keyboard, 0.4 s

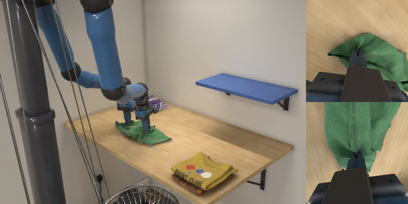R -60 751 1669, 10 98 16, 53 -19 83, 5. L -172 778 1825, 2 100 5, 93 0 -36, 3. Base. Camera 815, -1 34 94, 100 4 0

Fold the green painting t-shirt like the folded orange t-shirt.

R> d1 r1 w1 x5 L> a1 r1 w1 x3
